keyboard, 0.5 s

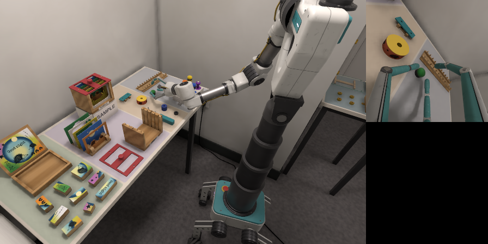R -143 747 1104, -64 43 64, 49 -42 76, 49, tips 0 -31 200, 26 15 199, -27 16 200. Base. Camera 1595, 3 68 74, 100 -4 0

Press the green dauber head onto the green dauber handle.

> d1 r3 k2 l4 x12 thumb 0 7 -2 index -8 -5 -1 middle 9 -5 -3
